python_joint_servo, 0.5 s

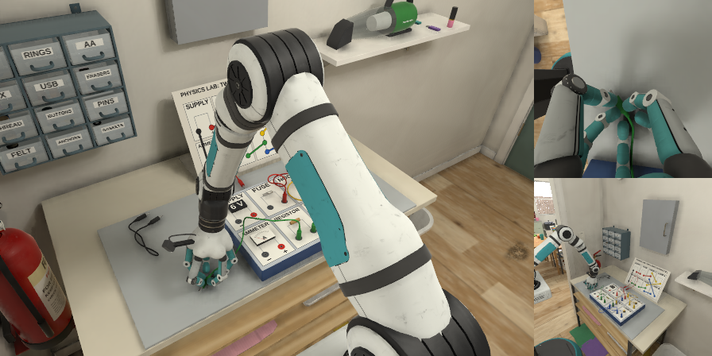R joints -1 48 104 23 39 38, 531 71 19, -16 24 -96, 53 -80 -29, 36, tips 0 -26 133, 11 -2 140, 15 21 132, -15 21 132, -11 -2 140. Torso joints 728. Base. Camera -35 255 811, 66 -41 -63, -52 -85 1
arm.servo_j([-0.018, 0.841, 1.820, 0.398, 0.683, 0.671])
arm.gripper.move(0.036)
arm.move_thumb(0.000, -0.026, 0.133)
arm.move_index(0.011, -0.002, 0.140)
arm.move_middle(0.015, 0.021, 0.132)
arm.move_ring(-0.015, 0.021, 0.132)
arm.move_little(-0.011, -0.002, 0.140)
torso.move(0.728)
base.move(0.000, 0.000, 0.000)

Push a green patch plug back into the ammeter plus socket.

arm.servo_j([-0.018, 0.746, 1.854, 0.372, 0.739, 0.705])
arm.move_index(0.001, -0.001, 0.135)
arm.move_little(-0.002, -0.001, 0.136)
